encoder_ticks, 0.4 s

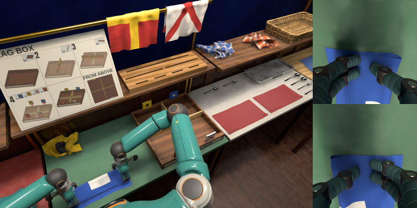R joints 100 50 -100 114 82 -64 -92, 393 -97 799, -1 1 -100, -100 1 1, 14, tips 0 -16 145, 12 15 146, -12 15 147. L joints 67 55 -61 119 68 -90 -105, 394 156 800, 1 0 -100, 100 0 1, 14, tips 0 16 146, 12 -15 146, -12 -15 147. Torso joints 451. Base. Camera -85 -11 1795, 61 -35 -71, -48 -88 2
3190,2612,914,3348,2982,1325,999,14,0,-16,145,12,15,146,-12,15,147,2808,2675,1351,3398,2825,1029,853,14,0,16,146,12,-15,146,-12,-15,147,451,0,0,2048

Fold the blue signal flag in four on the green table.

3190,2612,913,3352,2978,1325,1004,45,0,-33,145,12,37,146,-12,35,146,2806,2676,1351,3403,2823,1030,856,44,0,33,146,12,-36,147,-12,-32,147,450,0,0,2048
